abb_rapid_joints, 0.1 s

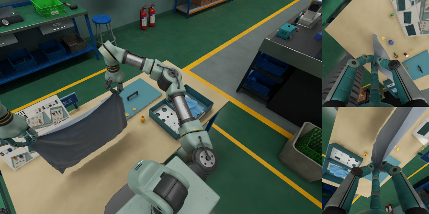R joints 107 29 -86 66 -131 135 164, 593 -223 425, 1 0 -100, 100 8 1, 0, tips 0 -4 148, 9 5 149, -5 4 149. L joints 110 28 -92 67 -122 128 -10, 593 212 425, 2 -1 -100, 100 -8 2, 1, tips 0 4 148, 8 -7 147, -8 -7 148. Torso joints 454. Base. Camera 1 74 1062, 43 -47 -77, -69 -72 5
T_ROB_R: MoveAbsJ [107.0,29.0,-86.1,66.4,-131.4,134.7,164.2], vmax, fine, tool0;
T_ROB_R: g_MoveTo 0.0;
T_ROB_R: Set_thumb [0.0,-4.3,147.9];
T_ROB_R: Set_index [8.6,4.8,149.1];
T_ROB_R: Set_middle [-5.5,4.4,148.9];
T_ROB_L: MoveAbsJ [110.0,28.4,-92.2,66.9,-122.5,127.9,-10.4], vmax, fine, tool0;
T_ROB_L: g_MoveTo 1.3;
T_ROB_L: Set_thumb [0.0,4.5,147.7];
T_ROB_L: Set_index [8.2,-6.9,147.4];
T_ROB_L: Set_middle [-8.1,-7.2,147.7];
Set_torso [454.4];
Set_base [0.0,0.0,0.0];

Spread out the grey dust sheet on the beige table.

T_ROB_R: MoveAbsJ [106.3,28.7,-86.1,65.7,-131.6,133.9,164.1], vmax, fine, tool0;
T_ROB_R: g_MoveTo 8.8;
T_ROB_R: Set_thumb [0.0,10.3,139.8];
T_ROB_R: Set_index [-10.4,-5.9,136.1];
T_ROB_R: Set_middle [12.9,-7.4,136.2];
T_ROB_L: MoveAbsJ [109.4,27.7,-92.6,65.6,-122.6,127.6,-10.8], vmax, fine, tool0;
T_ROB_L: g_MoveTo 1.8;
T_ROB_L: Set_thumb [0.0,-9.4,140.0];
T_ROB_L: Set_index [-7.1,3.9,137.2];
T_ROB_L: Set_middle [7.2,4.0,137.6];
Set_base [0.1,-0.1,0.0];
